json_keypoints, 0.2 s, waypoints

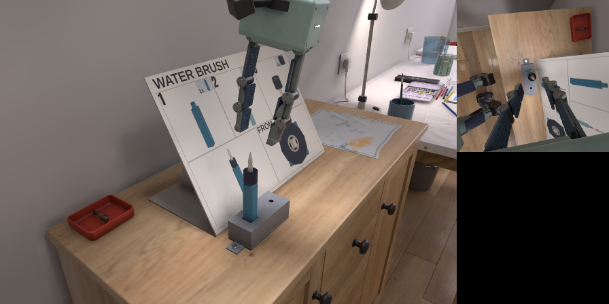R 464 208 217, 17 7 -98, 98 10 17, 44. Base. Camera 186 617 417, 57 -69 -45, -78 -63 -2
{"arm": {"points": [444.4, 198.7, 334.9, 433.3, 204.3, 211.4, 495.7, 210.9, 222.5]}, "base": [0.0, 0.0, 0.000]}

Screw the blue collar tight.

{"arm": {"points": [411.9, 182.1, 356.0, 418.0, 197.1, 232.9, 478.2, 202.6, 253.0]}, "base": [-0.2, -0.1, 0.000]}
